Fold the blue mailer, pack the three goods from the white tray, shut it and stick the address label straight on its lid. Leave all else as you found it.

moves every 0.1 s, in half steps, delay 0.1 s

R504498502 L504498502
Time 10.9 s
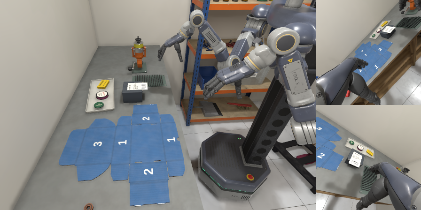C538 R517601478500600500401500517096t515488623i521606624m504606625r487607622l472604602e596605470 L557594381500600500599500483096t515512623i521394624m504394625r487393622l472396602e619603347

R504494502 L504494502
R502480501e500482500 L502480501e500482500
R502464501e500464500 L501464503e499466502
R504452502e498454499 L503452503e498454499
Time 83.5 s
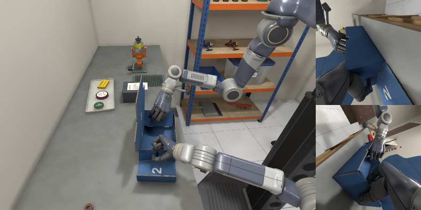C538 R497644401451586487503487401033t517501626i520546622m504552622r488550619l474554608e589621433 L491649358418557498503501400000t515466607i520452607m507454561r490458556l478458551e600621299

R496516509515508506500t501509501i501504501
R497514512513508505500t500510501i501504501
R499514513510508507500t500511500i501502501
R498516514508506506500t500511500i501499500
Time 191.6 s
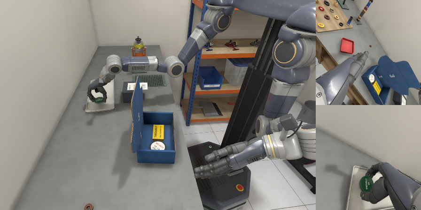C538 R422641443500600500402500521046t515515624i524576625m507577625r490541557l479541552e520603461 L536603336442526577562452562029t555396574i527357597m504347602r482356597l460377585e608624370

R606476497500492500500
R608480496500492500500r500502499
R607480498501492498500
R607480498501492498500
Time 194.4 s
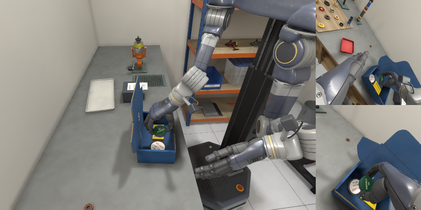C538 R500626369500600500400500491046t515515624i524576625m507577625r490543556l478542551e545610440 L536603336442525577562452562029t555396574i527357597m504347602r482356597l460377585e608624370

hold
R495530502
R490560504
R493568506
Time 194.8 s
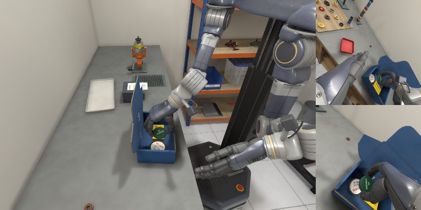C538 R499631369500600500400500491046t515515624i524576625m507577625r490543556l478542551e545610441 L536603335442525577562452562029t555396574i527357597m504347602r482356597l460377585e608624370

R498562504
R501550503
R502538501
R501530503
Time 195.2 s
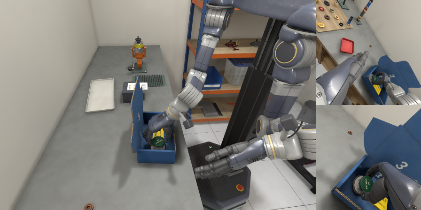C538 R498643370500600500400500491046t515515624i524576625m507577625r490543556l478542551e547613445 L536603336442525577562452562029t555396574i527357597m504347602r482356597l460377585e608624370

R501522503
R501510503
hold
hold
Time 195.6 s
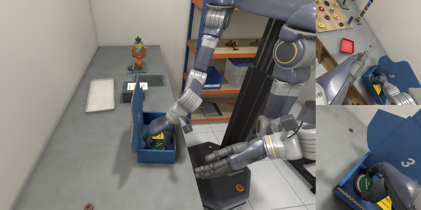C538 R498648370500600500400500491046t515515624i524575625m507577625r490543556l478542551e548614446 L536603336442525577562452562029t555396574i527357597m504347602r482356597l460377585e608624370

Rt500507500i500497500m499496500
Rt500499500i500499500m500499500
Rt500499500i500501500m500501500
Rt500498500i500503500m501503500
Rt500497500i500504500m500504500
Rt500495500i500507500m500506500r500499502l500499501
Rt500497500r500496503l500499504
Rr500499505l500499503
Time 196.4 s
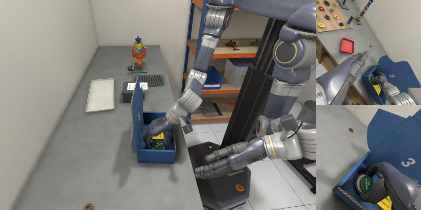C538 R498648370500600500400500491056t515510624i524581626m507582625r490543556l478541551e548614446 L536603336442525577562452562029t555396574i527357597m504347602r482356597l460377585e608624370

Rr500499504l501499505
Rr500501505
Rl501499504
Rr500500503
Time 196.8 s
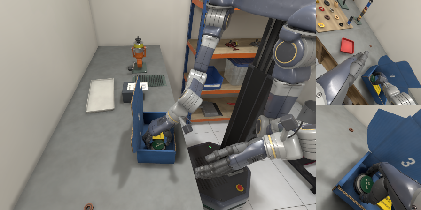C538 R498648370500600500400500491060t515509624i524584625m507584625r490541562l479540557e548614446 L536603336442525577562452562029t555396574i527357597m504347602r482356597l460377585e608624370

R501484503
R501460503r500500502
R504432502r500499501
R506406501
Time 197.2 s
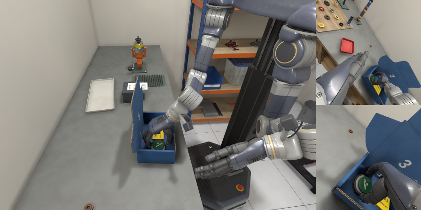C538 R498644370500600500400500491060t515509624i524584625m507584625r490541565l479539559e548614445 L536603336442525577562452562029t555396574i527357597m504347602r482356597l460377585e608624370

R509394508497498503500
R515394522491494507500
R517398536485492509500
R520402545482490512500
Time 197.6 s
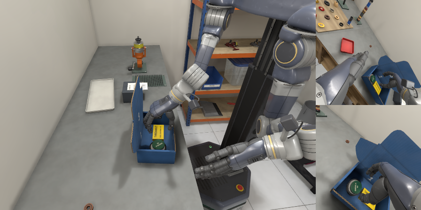C538 R500622371497600496401497489060t515509624i524584625m507584625r490540566l479539559e546611442 L536603335442525577562452562029t555396574i527357597m504347602r482356597l460377585e608624370

R522404551478488515500e494510524
R519404552477488514500
R501406548477488512500
R476412546481488509500
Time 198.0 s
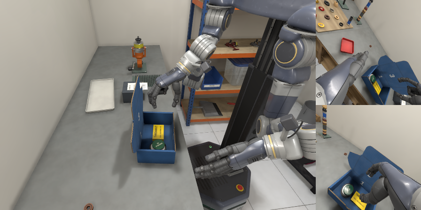C538 R504600381488597479403484482060t515509624i524584625m507584625r490540566l479539559e545613447 L536603336442525577562452562029t555396574i527357597m504347602r482356597l460377585e608624370

R449422543486488507500
R423438537490490504500
R408452532490492502500
R403458528493492501500
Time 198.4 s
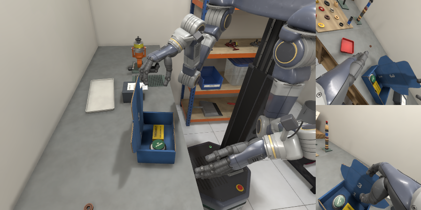C538 R493582389485593467406477476060t515509624i524584625m507584625r490540566l479539559e537610447 L536603336442525577562452562029t555396574i527357597m504347602r482356597l460377585e608624370

R403458528493492501500
R405458529493492501500
R427468523495496502500
R467486512
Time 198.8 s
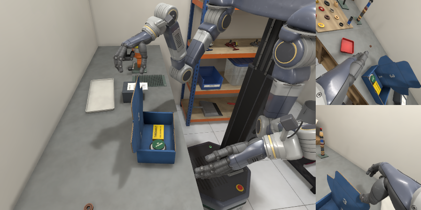C538 R471573395488591461408475471060t515509624i524584625m507584625r490540566l479539559e526603447 L536603336442525577562452562029t555396574i527357597m504347602r482356597l460377585e608624370

R497496503497500501500
hold
R504500502500500500500
B499503498
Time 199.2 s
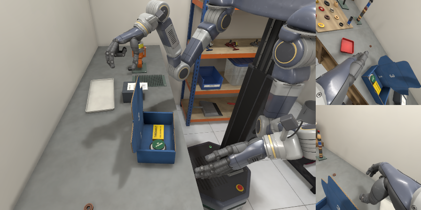C538 R467571396487591460408474470060t515509624i524584625m507585625r490540566l479539559e524601448 L537602336442525577562452562029t555396574i527357597m504347602r482356597l460377585e608624370

B498511491
B497523481
B495534471
B494544463
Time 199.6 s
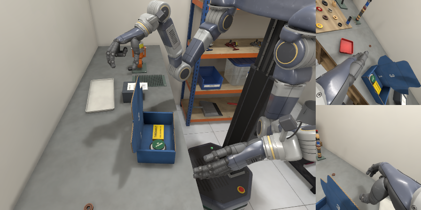C538 R467572397486591460407474473060t515509624i524584625m507585625r490540566l479539559e527601446 L535602335444526579563452561029t555396574i527357597m504347602r482356597l460377585e609624365

B493551458
B493555454
B493557451
B493557451
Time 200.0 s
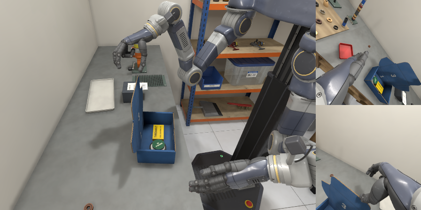C538 R474571393481591462405474485060t515509624i524584625m507585625r490540566l479539559e538601435 L533602323454525585571452552029t555396574i527357597m504347602r482356597l460377585e609624345

B493554454
B493549459
B494541465
B496532473
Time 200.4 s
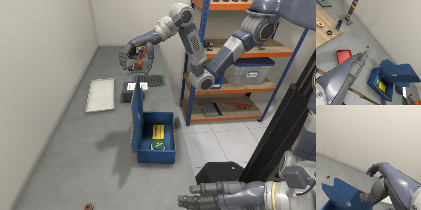C538 R479572390476591466403474499060t515509624i524584625m507585625r490540566l479539559e549601423 L527603311467525591577452541029t555396574i527357597m504347602r482356597l460377585e606624323

B497521482
B498509492
hold
hold
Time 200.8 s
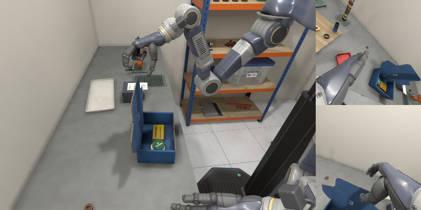C538 R481572388474591467403474505060t515509624i524584625m507585625r490540566l479539559e553601417 L525603307473525593580452536029t555396574i527357597m504347602r482356597l460377585e604624314

hold
hold
hold
hold
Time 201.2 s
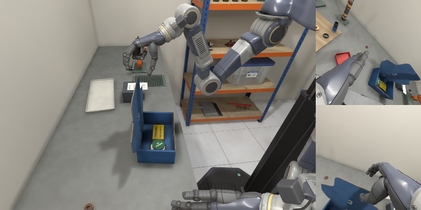C538 R481572390474591467403474505060t515509624i524584625m507585625r490540566l479539559e553601417 L525602308473526593580452537029t555396574i527357597m504347602r482356597l460377585e604624315

hold
hold
hold
R502504501t500503500i500498500m500497500 L474502535
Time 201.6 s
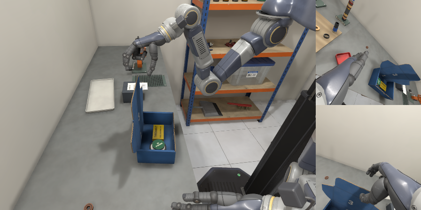C538 R481572389474591467403474505060t515509624i524584625m507585625r490540566l479539559e553601417 L525603308473525593580452537029t555396574i527357597m504347602r482356597l460377585e604624314

R500510500t500511500i500489500m500489500 L446504566
R497512503t500512500i500488500m500488500 L436504579499500497500
R497512503t500511500i500488500m500488500 L436504579
R497510501t500509500i500494500m500495500 L438504580
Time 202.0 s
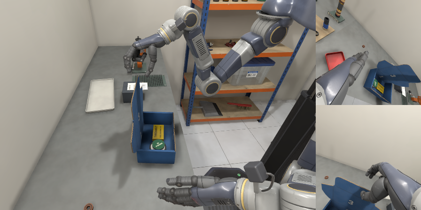C538 R480573389474591467404474505042t515518624i524575626m507575625r490540566l479539559e554602417 L515603319473526593579451536029t555396574i527357597m504347602r482356597l460377585e603625315

R500510500t500503500i500495500m500495500 L438506578501500498500
R499510502t500503500 L437506577
R497514501t500502499i499497499m500497499 L440504574
R499528502t500502500i499500500m500499500 L456502557500498500500
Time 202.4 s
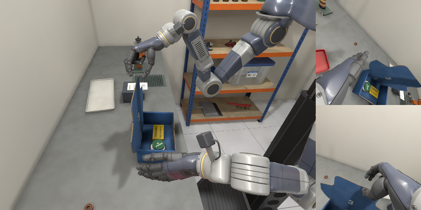C538 R480576389474591467404474505028t515525625i524567626m507568626r490540566l479539559e555604418 L501605336474526593579450536029t555396574i527357597m504347602r482356597l460377585e599624310

R502542501i500501500 L472502536e477492473
R504552502m500501500 L488500519e486494481
R502552501 Le493498495
R502532501
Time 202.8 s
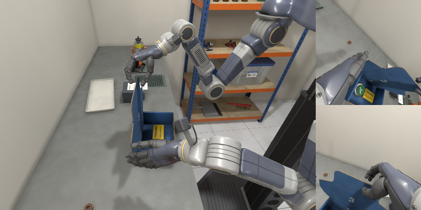C538 R479585389474591467403474505026t515526624i524567625m507567625r490540566l479539559e561609419 L493606345474527593579450536029t555396574i527357597m504347602r482356597l460377585e594622304

R504512502
hold
R502498501
Rt500505500i500496500m500496500
